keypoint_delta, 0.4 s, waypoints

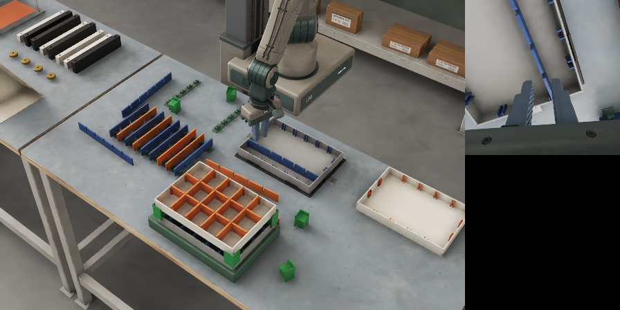R 78 1264 1388, -1 100 0, -82 -1 -57, 20. Base. Camera 1345, 0 70 72, 100 0 0

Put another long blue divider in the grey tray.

R385499597506499486493499516 B500500500
